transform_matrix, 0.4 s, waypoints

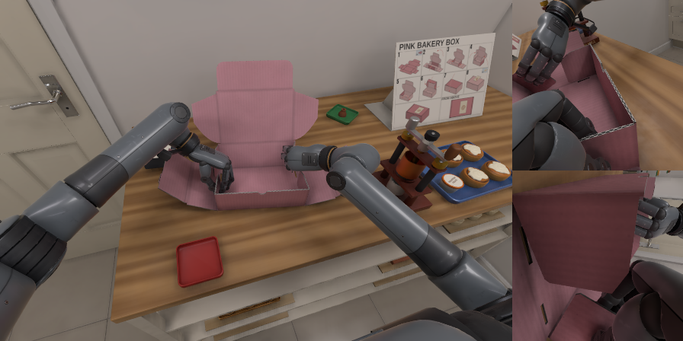R 586 -277 920, 81 -17 -57, 21 98 1, 0, tips 8 39 122, 24 53 124, 6 52 125, -13 53 122. L 543 -41 901, -32 3 -95, 13 99 -1, 0, tips 16 -38 123, 24 -50 124, 6 -53 125, -13 -56 122. Base. Head -17 47. Camera 122 -20 1419, 65 -20 -73, -29 -96 0
right matrix: -0.553 0.214 0.805 0.586 0.126 0.977 -0.173 -0.277 -0.824 0.006 -0.567 0.920; gripper: 0.000; thumb: 0.008 0.039 0.122; index: 0.024 0.053 0.124; middle: 0.006 0.052 0.125; ring: -0.013 0.053 0.122
left matrix: -0.939 0.135 -0.317 0.543 0.131 0.991 0.034 -0.041 0.319 -0.009 -0.948 0.901; gripper: 0.000; thumb: 0.016 -0.038 0.123; index: 0.024 -0.050 0.124; middle: 0.006 -0.053 0.125; ring: -0.013 -0.056 0.122
base: 0.000 0.000 0.000
head: -0.290 0.824

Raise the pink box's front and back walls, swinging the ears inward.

right matrix: -0.522 0.259 0.813 0.574 0.144 0.966 -0.215 -0.284 -0.841 0.005 -0.541 0.903; thumb: 0.021 0.066 0.111; index: 0.023 0.040 0.118; middle: 0.006 0.042 0.120; ring: -0.013 0.047 0.119
left matrix: -0.923 0.185 -0.337 0.545 0.176 0.983 0.059 -0.042 0.342 -0.005 -0.940 0.891; thumb: 0.021 -0.066 0.110; index: 0.023 -0.034 0.116; middle: 0.006 -0.045 0.120; ring: -0.013 -0.048 0.120
head: -0.289 0.824
